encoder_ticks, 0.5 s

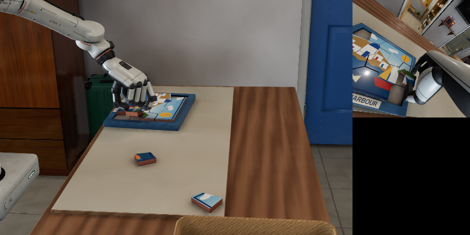R joints -51 5 115 -61 60 74, 486 335 63, -1 -3 -100, 98 -21 0, 23, tips 24 36 155, 24 95 157, 9 64 89, -15 61 79, -31 60 72. Torso joints 385. Base. Camera 857 -1289 697, -13 92 -37, 99 13 -3
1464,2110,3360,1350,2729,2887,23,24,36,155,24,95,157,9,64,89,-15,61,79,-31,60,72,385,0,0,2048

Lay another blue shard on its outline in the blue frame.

1466,2108,3373,1365,2648,2870,7,25,51,150,26,81,151,9,64,89,-15,61,79,-30,59,73,385,0,0,2048
